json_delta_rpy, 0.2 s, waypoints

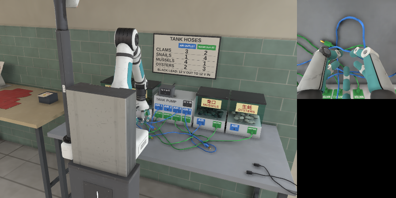R 444 51 99, 0 0 -100, 81 59 0, 40, tips 0 -28 146, 26 -8 146, 17 23 146, -16 22 146, -27 -9 146. Base. Camera -838 -469 751, 88 32 -34, 35 -94 2

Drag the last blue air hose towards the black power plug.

{"arm": {"position": {"x": -6.9, "y": 1.7, "z": -20.7}, "rotation": {"roll": 0.1, "pitch": -0.1, "yaw": 0.0}, "thumb": {"thumb_x": 0.0, "thumb_y": -0.1, "thumb_z": 0.0}, "index": {"index_x": -0.7, "index_y": 0.0, "index_z": 0.0}, "middle": {"middle_x": 0.1, "middle_y": 0.0, "middle_z": 0.0}, "ring": {"ring_x": 0.0, "ring_y": 0.6, "ring_z": 0.1}, "little": {"little_x": 0.6, "little_y": -0.2, "little_z": 0.0}}, "base": {"forward": -0.1, "left": -0.1, "turn_left": 0.0}}
